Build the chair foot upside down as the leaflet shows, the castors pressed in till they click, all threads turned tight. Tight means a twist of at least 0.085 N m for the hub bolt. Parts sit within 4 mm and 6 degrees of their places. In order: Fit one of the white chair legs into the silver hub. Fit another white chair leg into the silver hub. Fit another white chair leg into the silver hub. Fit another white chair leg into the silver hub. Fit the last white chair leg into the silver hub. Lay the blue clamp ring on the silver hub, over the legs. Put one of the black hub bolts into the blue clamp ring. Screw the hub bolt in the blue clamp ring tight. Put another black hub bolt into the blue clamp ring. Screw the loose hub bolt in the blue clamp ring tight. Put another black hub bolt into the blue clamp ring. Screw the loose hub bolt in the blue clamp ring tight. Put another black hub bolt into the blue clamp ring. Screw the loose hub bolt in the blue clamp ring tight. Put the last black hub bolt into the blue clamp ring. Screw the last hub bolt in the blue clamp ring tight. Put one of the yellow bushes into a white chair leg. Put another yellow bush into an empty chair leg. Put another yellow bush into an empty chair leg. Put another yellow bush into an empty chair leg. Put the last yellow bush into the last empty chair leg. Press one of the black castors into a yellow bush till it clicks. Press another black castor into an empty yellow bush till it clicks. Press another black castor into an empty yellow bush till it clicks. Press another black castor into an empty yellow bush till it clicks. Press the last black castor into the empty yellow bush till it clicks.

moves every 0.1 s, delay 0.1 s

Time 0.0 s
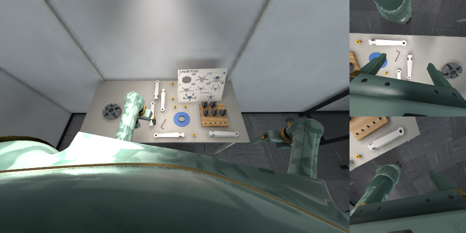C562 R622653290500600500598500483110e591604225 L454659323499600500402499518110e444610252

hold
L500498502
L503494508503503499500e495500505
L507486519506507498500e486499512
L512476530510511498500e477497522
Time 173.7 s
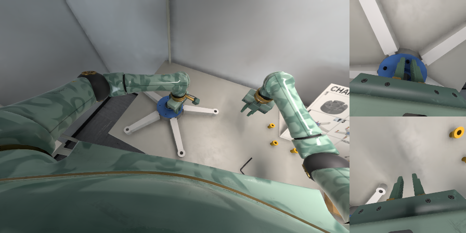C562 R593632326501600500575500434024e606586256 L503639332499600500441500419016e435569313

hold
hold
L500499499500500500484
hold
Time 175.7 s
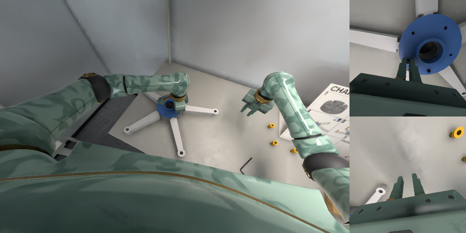C562 R593632327501600500575500434024e606586256 L503639332499600499492501600009e435571313

L499500500500560500500
L499500500500560500500
L499500500500561500500
L499500500500560500500
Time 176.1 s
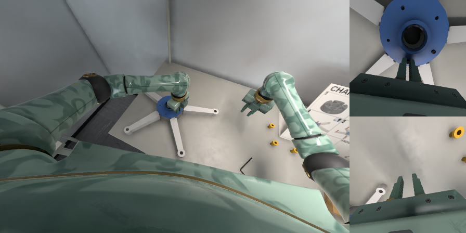C562 R593632327501600500575500434024e606586256 L503639332499600499571501570009e435571312

L499500500500561500500
L499500500500561500500
L499500500500561499500
L499500500500560499500
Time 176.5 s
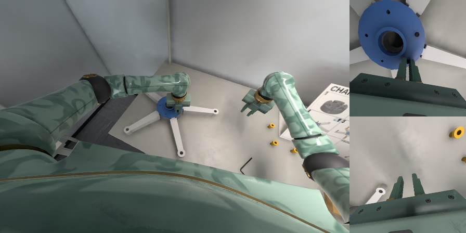C562 R593632327501600500575500434024e606586256 L503639332499600500598501478009e435571312

L499500500500561500500
L499500500500561500500
L500500500500561500500
L500500500500561500500
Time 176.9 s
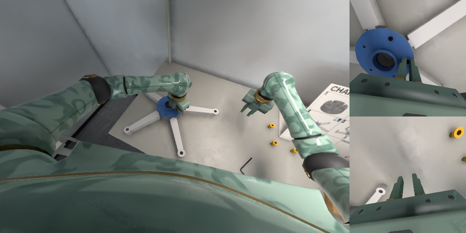C562 R593632327501600500575500434024e606586256 L503639332499600500555500417009e435572312

L500500500500557499500
L500500500500536499500
L500500500499514500510
L500500500500502500507
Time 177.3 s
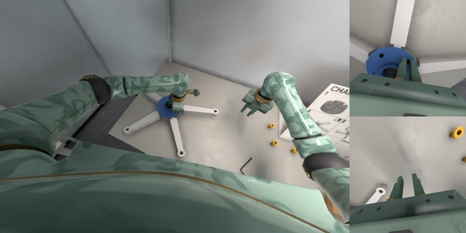C562 R593632327501600500575500434024e606586256 L503639332499600500492499400019e435572312

L500499500500496500500
L500499499500475500500
L500499500500453500500
L500500500500441500500
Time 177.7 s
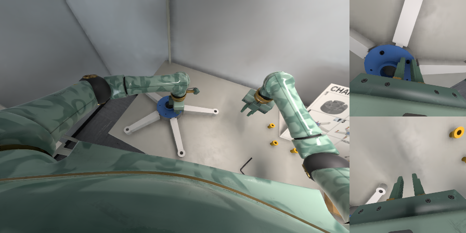C562 R593632327501600500575500434024e606586256 L503639332499600500526500403016e435572312

L499500500500439501500e500502498
L499500499500440501500
L500499499500439500500
L500499500501439500500
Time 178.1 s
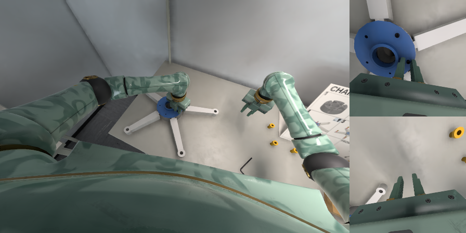C562 R593632327501600500575500434024e606586256 L503639332499600499591500459016e435572312

L500499500501440501500
L500500500500440501500
L500500499500439500500
L500499499500439500500
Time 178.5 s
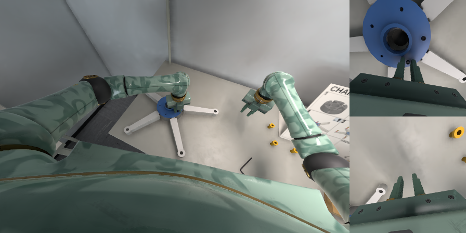C562 R593632327501600500575500434024e606586256 L503639332499600500594501534016e435572312

L500499500500439500500
L500500500500439501500
L500500499500440501500
L500499499500440500500
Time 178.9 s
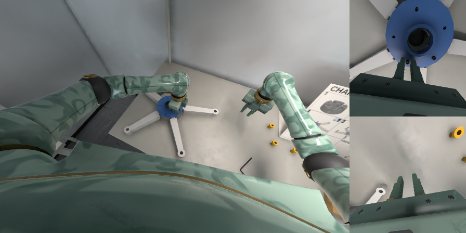C562 R593632327501600500575500434024e606586256 L503639332499600500524501597016e435572312

L500499500500438500500
L499500500500438500500
L500500499500440501500
L500500499500440501500
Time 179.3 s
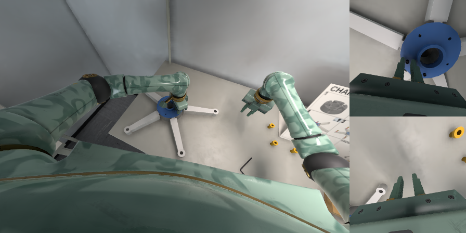C562 R593632327501600500575500434024e606586256 L503639332499600500439500579016e435571312

L500499500500440500500
L500499500500439500500
L500499500500439500500
L500500499500440500500
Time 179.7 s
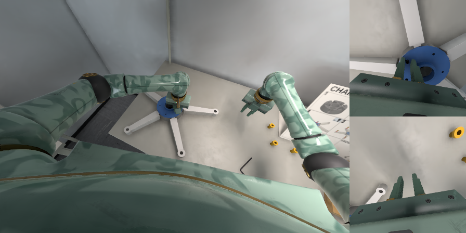C562 R593632327501600500575500434024e606586256 L503639332499600499400499504016e435571313

L500500499500439500500
L500499500500439500500
L500499500500443501500
L499500499500464501500
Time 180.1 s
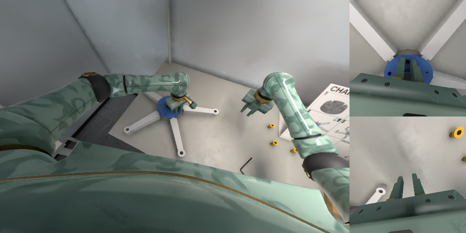C562 R593632327501600500575500434024e606586256 L503639332499600499432499426016e435570313

L500500499500487500500
hold
hold
L499499500501500500484
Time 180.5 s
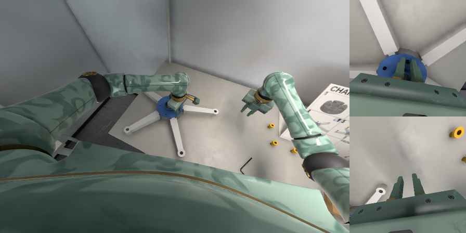C562 R593632327501600500575500434024e606586256 L503639332499600499441499419016e435570313

hold
L500500500500500500500
hold
L500500500500504500500
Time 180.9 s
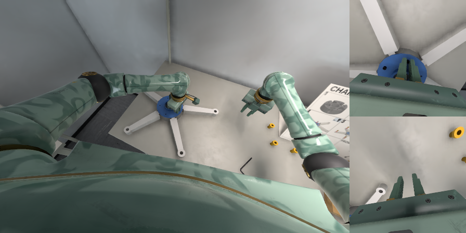C562 R593632327501600501575500434024e606586256 L503639332499600500442499419008e435570313

L500500500500525500500
L500500499500547500500
L500500499500557500500
L500500499500560500500
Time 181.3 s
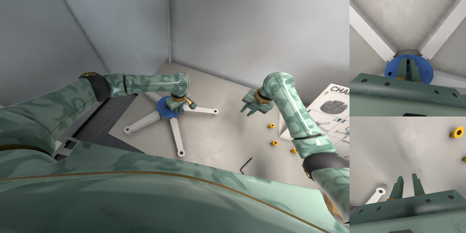C562 R593632327501600500575500434024e606586256 L503639332499600500407499462008e435570313

L500500499499560500500
L499500499499561500500
L499500499499560499500
L499500499500561499500
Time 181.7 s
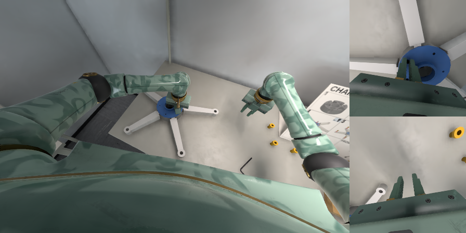C562 R593632327501600500575500434024e606586256 L503639332499600500412500547008e435571312

L499500499500561500500
L499500499500561500500
L499500500500561500500
L499500500500560500500
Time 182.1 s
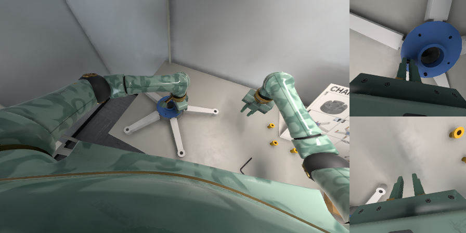C562 R593632327501600500575500434024e606586256 L503639332500600500481500598008e435571312

L498500500500560500500
L498500500500561500500
L498500500500560500500
L499500500500561500500
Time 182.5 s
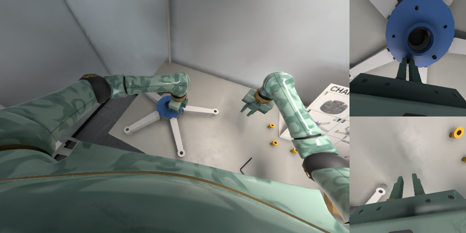C562 R593632327501600500575500434024e606586256 L503639332500600499554501584008e435571312

L499500501500561500500
L499500501500560500500
L499500501501561500500
L499500501501560499500
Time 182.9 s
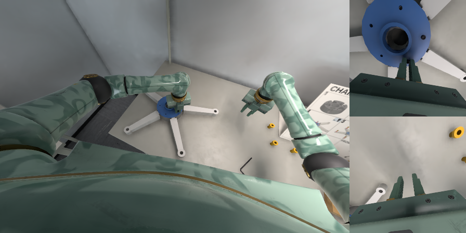C562 R593632327501600501575500434024e606586256 L503639332499600499600501501008e435572312

L499500501500561499500
L499500501500561499500
L500500501500561500500
L500500501500560500500
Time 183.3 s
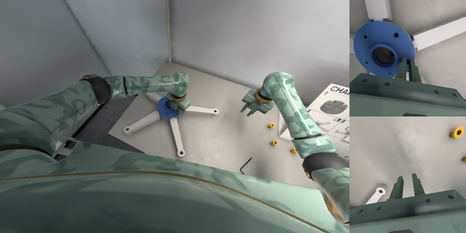C562 R593632327501600501575500434024e606586256 L503639332499600499564500423008e435572312

L500500501500561499500
L500500500500556499500
L500500500500536499500
L500500500500514500510
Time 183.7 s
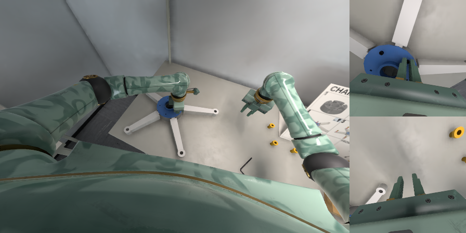C562 R593632327501600500575500434024e606586256 L503639332499600499495499400008e435572312

L500500500500502500508
hold
L500499500
L500499500500496500500
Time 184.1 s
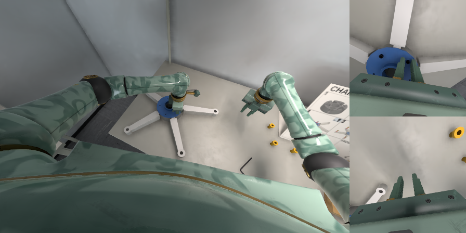C562 R593632327501600500575500434024e606586256 L503639332499600499493499400016e435572312

L500499500500475500500
L500500499500453500500
L500500499500442500500
L500499499501439501500e500503499
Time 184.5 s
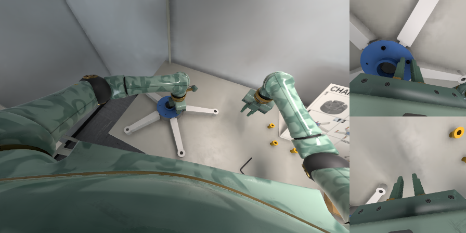C562 R593632327501600500575500434024e606586256 L503639332499600499537499407016e435572312

L500499500501440501500
L500500500500439500500
L500499500500439500500
L499499500500440500500
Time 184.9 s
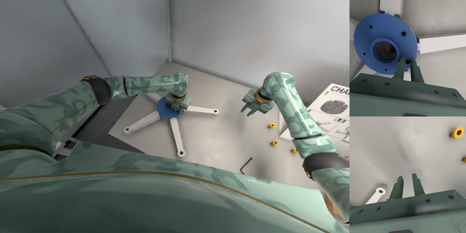C562 R593632326501600500575500434024e606586256 L503639332499600499598501480016e435572312

L500499500500440501500
L500500500500440501500
L500500499500439501500
L500500499500439500500
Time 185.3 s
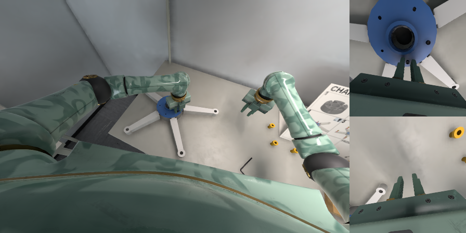C562 R593632326501600500575500434024e606586256 L503639332499600499577501563016e435572312

L500500499500440500500
L500500499500440501500
L499499500500439501500
L500499500500439501500
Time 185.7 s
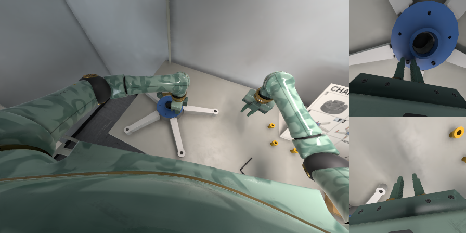C562 R593632326501600500575500434024e606586256 L503639332499600499500501600016e435571312

L500500499500440500500
L500500499500440500500
L499499500500439500500
L500499500500439501500
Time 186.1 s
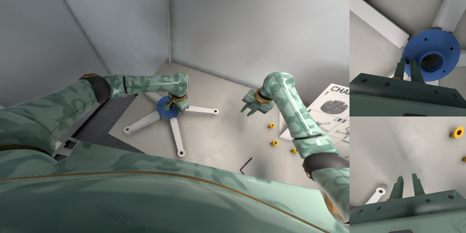C562 R593632326501600500575500434024e606586256 L503639332499600499423500564016e435571312

L500500500500439501500
L500500499500439500500
L500499499501440500500
L500499500501440500500e500502499
